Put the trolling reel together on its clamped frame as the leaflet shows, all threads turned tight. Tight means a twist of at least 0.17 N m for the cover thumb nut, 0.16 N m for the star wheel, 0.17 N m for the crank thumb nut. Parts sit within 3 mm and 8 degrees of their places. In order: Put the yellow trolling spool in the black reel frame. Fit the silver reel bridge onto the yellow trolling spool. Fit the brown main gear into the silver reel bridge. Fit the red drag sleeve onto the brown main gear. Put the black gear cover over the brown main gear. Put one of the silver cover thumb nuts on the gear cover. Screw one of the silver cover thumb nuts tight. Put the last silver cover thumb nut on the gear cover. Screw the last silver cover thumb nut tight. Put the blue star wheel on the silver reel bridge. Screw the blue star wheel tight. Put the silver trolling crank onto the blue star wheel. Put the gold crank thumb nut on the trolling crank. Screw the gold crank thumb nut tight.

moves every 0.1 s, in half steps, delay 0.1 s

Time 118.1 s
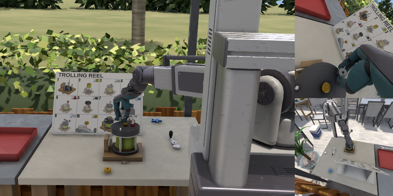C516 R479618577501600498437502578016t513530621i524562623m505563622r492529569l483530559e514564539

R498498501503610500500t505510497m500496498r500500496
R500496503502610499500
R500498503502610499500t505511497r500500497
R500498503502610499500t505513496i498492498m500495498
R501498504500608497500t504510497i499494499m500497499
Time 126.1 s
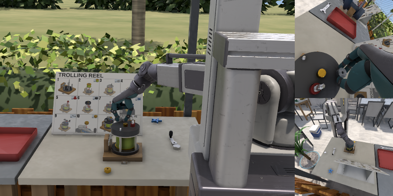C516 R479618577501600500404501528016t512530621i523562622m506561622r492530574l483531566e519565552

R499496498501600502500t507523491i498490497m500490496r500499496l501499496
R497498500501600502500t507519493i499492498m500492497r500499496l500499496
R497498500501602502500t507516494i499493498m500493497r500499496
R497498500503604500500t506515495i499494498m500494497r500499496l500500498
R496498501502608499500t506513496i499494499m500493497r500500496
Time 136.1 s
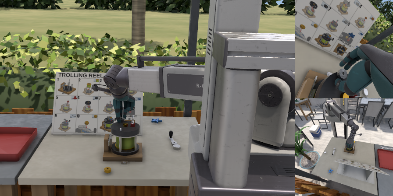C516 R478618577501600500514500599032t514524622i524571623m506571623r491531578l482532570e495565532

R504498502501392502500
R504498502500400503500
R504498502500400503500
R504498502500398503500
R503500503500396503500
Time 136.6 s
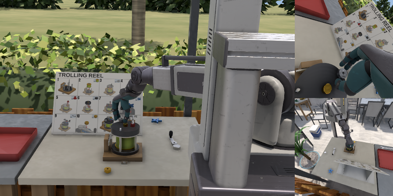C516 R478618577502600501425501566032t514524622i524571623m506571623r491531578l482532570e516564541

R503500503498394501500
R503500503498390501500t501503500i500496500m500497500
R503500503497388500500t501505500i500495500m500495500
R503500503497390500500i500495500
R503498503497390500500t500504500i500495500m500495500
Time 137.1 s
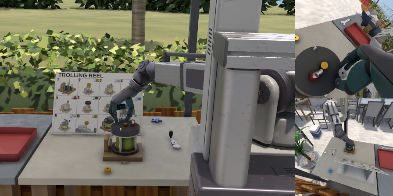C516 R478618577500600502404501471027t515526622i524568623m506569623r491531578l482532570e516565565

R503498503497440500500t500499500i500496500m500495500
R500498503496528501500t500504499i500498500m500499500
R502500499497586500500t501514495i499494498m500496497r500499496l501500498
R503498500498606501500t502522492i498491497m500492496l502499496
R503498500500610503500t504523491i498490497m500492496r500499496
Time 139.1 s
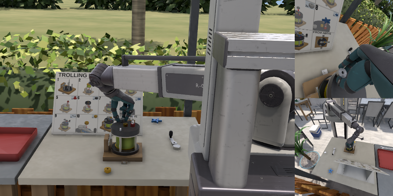C516 R479618577499600500583501555018t514530622i523563623m505563622r492528565l483531556e477565542

R501498504499510498500t501500499i500502500m500501499
R501498502499452498500t501500500i500504500
R500500500499410498500t501497500i500504500m500503500
R500500500502392499500t501495500i500505499m500506500r500500503l500500505
R500498500503390500500i500504500m501505501r500501506
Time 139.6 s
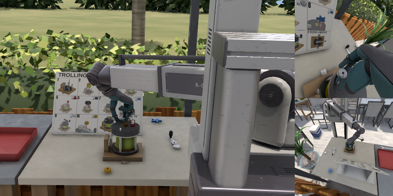C516 R479618578500600499578500563023t514527621i524566623m505566622r492528566l483531556e478565541

R502498499501390502500t501498501l499500509
R502500499500390500500l500500504
R502500499501390502500i500501500r500501503l500500505
R503500500501392502500r499501503l500500504
R504498502501398502500r499501503l500500504
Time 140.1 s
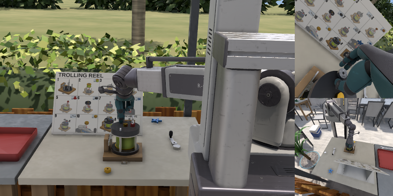C516 R478618577501600500485500599032t515523622i524571623m506571623r492530573l482531565e503565532

R504498502500400503500r499501503l500501502
R504500502500400503500m500501500l500501502
R503500503500398503500l500501502
R503498503498394501500l500501502
R503498503498392501500t500502500i500498500m500498500
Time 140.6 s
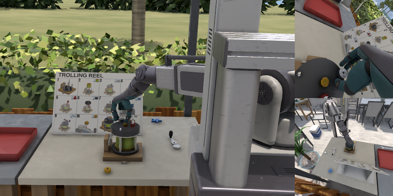C516 R478618576501600501410501543032t515523622i524571623m506571623r491531577l482531569e518565547

R501500504497390503500t500506500i500494500m500495500
R501500504497390500500m500495500
R503500503497390500500t500506500i500494500m500495500
R503500503497400500500t500500499i500496500m500495500
R500500503497472500500t500508497i499496499m500497499
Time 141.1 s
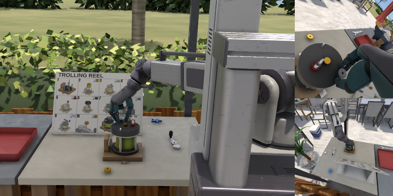C516 R479618577500600502416501445022t516528623i524565623m506566623r491531578l482532570e512565572

R498498501497556500500t501516494i499493498m500494497r501499496l501500497
R503498500497598500500t502524491i498490497m499492496l502499496
R503498500498608501500t504527489i498488497m499491496r500499496
R502496499500610503500t505527489m499491496r500499496l502500496
R500496500501610502500i498486496m500489495r500499496l501500496
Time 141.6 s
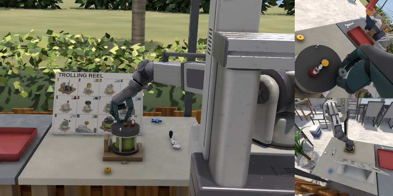C516 R479619577501600500404501473016t514531621i523562622m506562622r492530575l483531566e517565564

R500498500501606502500t505524490i498487496m500490496r500499496l501500496
R500496500503604503500t505521492i498489497m500492497r500499496l501499496
R498496501501602502500t505518493i499491497m500493497r500499496l500500496
R497496500501598502500t505516495i499491498m500494498r500499496
R498496501503600500500t505515495i499492498r500499496
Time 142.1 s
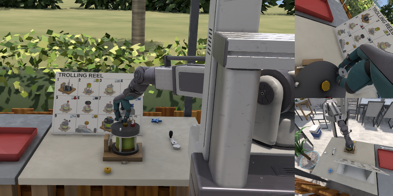C516 R479619577500600499433501574016t514531621i524562623m506562622r492529569l484530559e515565540

R497498503502604499500t505514496m500494498r500500496l500500499
R497498503502608499500t505513496i498493498m500494498
R498498504502610499500t505513496m500495498
R498498504502610499500r500501498l501500500
R500498506502608499500
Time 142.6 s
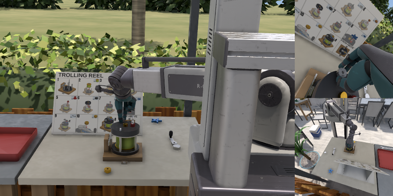C516 R479618577500600500515500599017t514531622i524563623m506563622r492528565l483531557e494565532

R500498506499610498500t502506498i500497499m500497499r500500499
R501498504499610498500t501500500i500501500m500500501r500500501l499500500
R502498506499584498500t500499500m500501500
R501498504499542498500i500501500
R501498502499516498500t501500500i500501500m500500499
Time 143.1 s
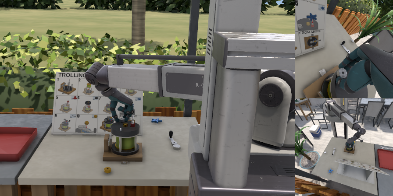C516 R479618578499600501593500537020t513528622i523563623m506565623r492529565l482531556e473565547

Rt501499499i500502500m500501499l501500500
Rt501495499i500506500m500505499r500500501l501500502
Rt501495500m500506500r499501506l500500508
Rt500497501m500504501r499501507l500500506
R501500502500470500500i500502501r500501504l500501509
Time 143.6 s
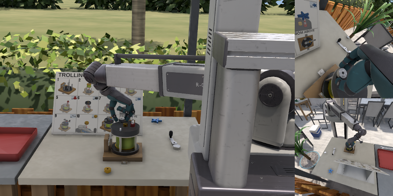C516 R479618577500600500595500530027t514525621i523568623m506568622r492529566l483531558e472565548

R500500503500426500500r500501503l500501506
R500498500500398500500i500501500r500501503l500501506
R502498499500392500500r499501503
R502500499502390499500r499501503
R502500499503390500500l500501502
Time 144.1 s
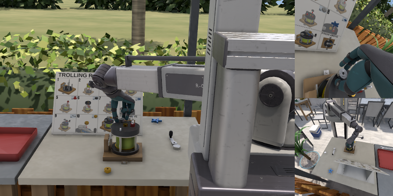C516 R478618578500600499556500583032t514524623i524571623m506571623r492531576l482531568e484565536

R502498499501390502500t501500499r500500501
R502498499501390502500t501502499i500501500
R503498500501392502500t500505500i500497500m500496500
R504498502501396502500i500493500m500495500
R504498502500400503500t500504500m500495500
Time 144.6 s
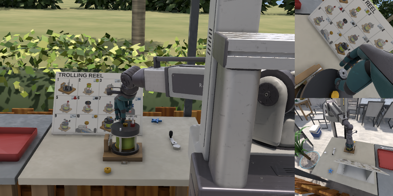C516 R478618577502600500458500591030t515526622i524571623m506570623r491531579l482532570e509565535

R504500502498398501500t500505500i500495500m500495500
R503498503500428503500t500503499i500499500m500499500
R501498504500506503500t501512496i499496499m500495498r500499497l501500499
R501500504498572501500t501522491i499491497m500491495r500499496l501499496
R500498503500596503500t502525489i499489497m500489495r500499496l502499496
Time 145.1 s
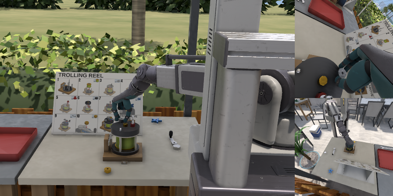C516 R478618577501600501411500546021t516528622i524564623m506564623r491531578l482532570e517565545

R498498501500600503500t503525489i498489497m499488495r500499496l502499496
R498498504501602502500t506527489i498489497m499487495r500499496l502500496
R500496506503606500500t507526489r500499496l501499496
R501496504503608500500t508525490i498491498m500488495r500499496l501499496
R502498506502610499500t509522491i498493498m500489495r500499496l500500497
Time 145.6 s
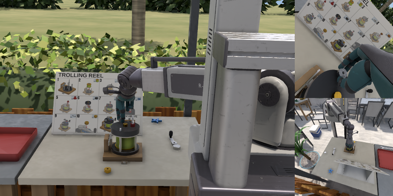C516 R478618577500600499482501598016t512531621i524561622m506563622r491530573l484531563e502565532

R502498506500610500500t510519493i498495498m499491496r500499496l500500498
R502498506500610500500t509514496i499496499m499494498
R504498505499610498500t504505499i500499500m500497499r500500501l500500501
R505498503497602497500t497500500i500500501m501499500r500501502
R504498502497568497500i500501500m501500500
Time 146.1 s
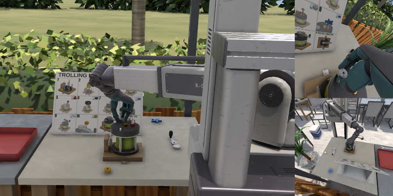C516 R478618578499600501581501559017t514530622i524561622m506565623r492528569l483530559e478565541

R501500502499524498500t498500500i500501500
R501500502499464498500t500500499i500502500m499500499
R500500500499416498500t500498499i500504500m499502499
R502498499500394500500t502493499i500508500m499507499r500500502l500500502
R502498499500390500500t503494500i500506500m500506500r500501503
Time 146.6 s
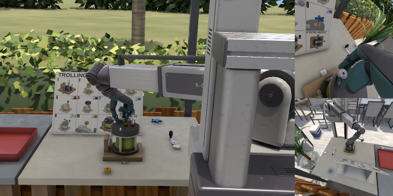C516 R478618578500600500585500552021t510528622i524563623m507566623r492529571l483530560e477565542

R502500499503390500500t504497501i500504500m500503501r500501503l499501507
R502500499501390502500i500502500m500500501r500502505l499501507
R502500499501390502500t502501500r500501503l500501504
R503498500501392502500t501503500i500499500m500498500r500501503l500502504
R503498500501394502500t500506500i500495500m500495500
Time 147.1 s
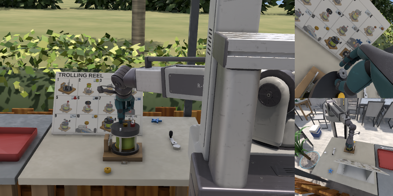C516 R478618577501600499499501600033t514523622i524570623m506572623r492531576l482531567e502565532

R504498502500398503500t500509500i500491500m500492500
R504498505500400503500t500510500i500495500m500495500
R504498505500398503500t500501500i500495500m500494500l500500501
R501498504500428503500t500503499i500499500m500498499
R501498504500468503500t501517493i499492498m500491496r500499497l500499499
